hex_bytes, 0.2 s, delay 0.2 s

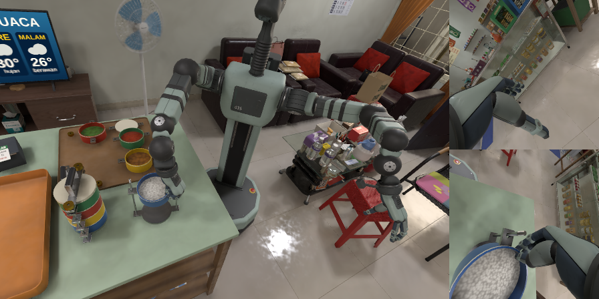R -92 658 470, -39 92 9, 86 40 -33, 0, tips 10 35 104, 19 44 105, 4 45 105, -9 36 47. L 584 584 367, 1 100 -5, -44 5 90, 81, tips 13 10 103, 18 -89 104, 3 -89 105, -11 -90 102. Base. Camera 810, 10 67 73, 99 -15 0

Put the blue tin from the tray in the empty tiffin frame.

8258AA986800800800FFF8108077F480A80E7FF800800800800800800800800800800800800000800800800800800800800800800800800800800800800
